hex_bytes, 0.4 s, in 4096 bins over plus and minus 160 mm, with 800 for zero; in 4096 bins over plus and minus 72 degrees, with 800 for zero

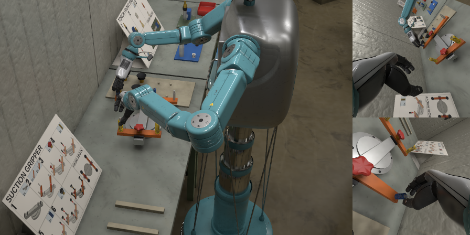R -243 1199 1696, -34 93 10, -29 0 -96, 20, tips 15 29 125, 24 63 126, 7 64 125. L -188 1045 1302, -42 91 6, 19 15 -97, 52, tips 16 -13 125, 24 -80 125, 6 -80 125. Base. Camera 2167, 1 63 78, 100 -1 0

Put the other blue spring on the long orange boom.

97D5AF6358067DC8019787FF7B880080085C80280085A80280080080080080080074D800800800800800800800800800800800800
